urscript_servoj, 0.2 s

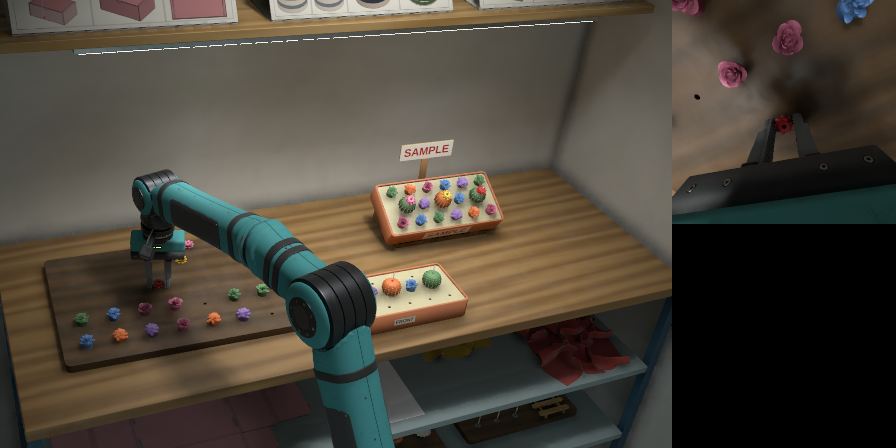R joints -27 22 80 0 78 32, 784 370 34, 0 0 -100, 8 100 0, 26. Base. Camera -756 440 1190, 81 -24 -54, -22 -97 10
servoj([-0.4720, 0.3815, 1.4032, 0.0055, 1.3533, 0.5537])
rq_move(195)
set_base([0.000, 0.000, 0.0000])

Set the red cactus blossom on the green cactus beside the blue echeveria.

servoj([-0.4479, 0.3530, 1.4004, 0.0056, 1.3836, 0.5298])
rq_move(201)
